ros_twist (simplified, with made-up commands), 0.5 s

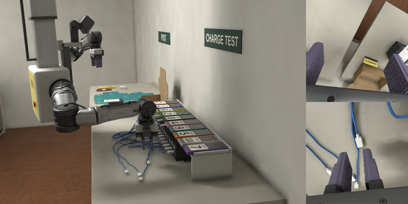R 298 -646 82, 0 0 -100, 93 -38 0, 21. L 330 207 347, 0 0 -100, 0 100 0, 94. Base. Camera -262 -1971 613, 40 89 -23, 91 -42 -3

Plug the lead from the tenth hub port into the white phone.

right_twist: {linear: {x: 0.008, y: 0.004, z: -0.093}, angular: {x: 0.00, y: 0.00, z: 0.10}}
right_gripper: {position: 0.021}
left_twist: {linear: {x: 0.000, y: 0.000, z: 0.000}, angular: {x: 0.00, y: 0.00, z: 0.00}}
left_gripper: {position: 0.094}
cmd_vel: {linear: {x: 0.000, y: 0.000}, angular: {z: 0.000}}
